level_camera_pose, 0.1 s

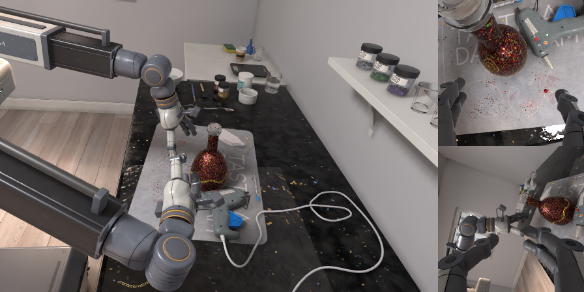R -21 443 549, 2 5 100, 36 93 -5, 34, tips 0 -26 146, 12 25 146, -12 25 146. L -45 549 784, 31 95 5, -22 12 -97, 126, tips 0 74 146, 12 -73 146, -12 -73 146. Camera 690, 6 56 82, 99 -11 0
R495611387502505600536593495034t500500500i500500500m500500500 L489637446531595505478512403126t500500500i500500500m500500500

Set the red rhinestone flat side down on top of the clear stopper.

L486648443535593506473517405126t500502500
